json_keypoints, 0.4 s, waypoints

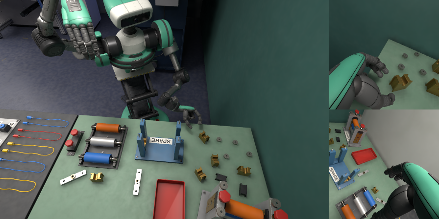R 444 -224 536, 0 0 -100, 100 0 0, 96, tips 15 -12 123, 21 106 124, 4 106 125, -13 107 122, -28 104 102. L 622 154 69, 81 8 -59, 10 -99 0, 44, tips 15 -17 125, 24 -76 126, 6 -76 125, -10 -40 66, -21 -39 59. Base. Camera 1023 -222 849, -57 27 -78, 41 91 1
{"right": {"points": [444.0, -224.1, 656.1, 385.6, -224.1, 536.3, 501.6, -224.1, 535.9], "thumb": [14.9, -12.0, 123.1], "index": [21.1, 105.6, 124.2], "middle": [3.9, 106.3, 125.3], "ring": [-12.6, 106.7, 121.6], "little": [-28.1, 104.4, 102.2]}, "left": {"points": [525.4, 143.7, 139.8, 625.4, 121.9, 69.6, 618.7, 185.4, 69.4], "thumb": [14.7, -17.4, 124.6], "index": [23.6, -76.1, 125.5], "middle": [6.4, -76.2, 125.1], "ring": [-9.8, -40.1, 65.9], "little": [-21.1, -38.9, 59.4]}, "base": [0.0, 0.0, 0.000]}

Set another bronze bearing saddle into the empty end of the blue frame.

{"right": {"points": [443.6, -224.4, 656.0, 385.2, -224.5, 536.2, 501.2, -224.4, 535.8]}, "left": {"points": [530.3, 153.9, 132.5, 630.5, 135.9, 61.4, 621.3, 199.0, 61.0], "thumb": [14.9, -17.6, 124.8], "middle": [5.9, -76.6, 125.1], "ring": [-9.8, -40.0, 65.9], "little": [-21.1, -39.1, 58.6]}, "base": [0.0, 0.1, 0.000]}
